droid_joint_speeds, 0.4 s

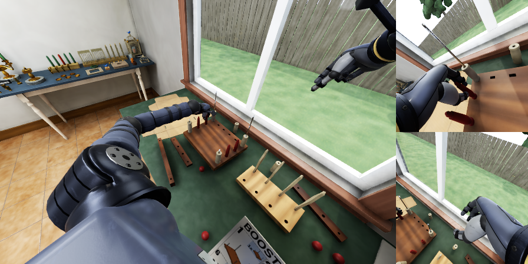R joints 104 11 -75 69 76 -71 61, 646 72 491, -1 38 -92, 99 11 3, 25, tips 15 19 124, 15 74 125, 6 43 74, -10 40 66, -22 39 60. L joints 34 59 -39 80 32 -43 45, 634 499 121, 22 7 -97, -92 -32 -23, 12, tips 15 -33 125, 24 -60 126, 7 -59 125, -10 -40 66, -22 -39 59. Torso joints 727. Base. Head 44 46. Camera 108 57 680, 50 49 -71, 70 -71 0

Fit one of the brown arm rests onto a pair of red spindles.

[0.00, 0.00, 0.00, 0.00, 0.00, 0.00, 0.00, 0.74, 0.000, 0.000, 0.000, 0.000, 0.000, 0.000, 0.000, 0.000, 0.000, 0.000, 0.000, 0.000, 0.000, 0.000, 0.000, 0.00, 0.00, 0.00, 0.00, 0.00, 0.00, 0.00, 1.00, 0.005, -0.034, -0.014, -0.002, 0.012, -0.006, -0.002, 0.012, -0.009, 0.000, 0.000, -0.008, 0.001, 0.000, -0.006, 0.000, 0.000, 0.000, 0.000, 0.00, 0.00]
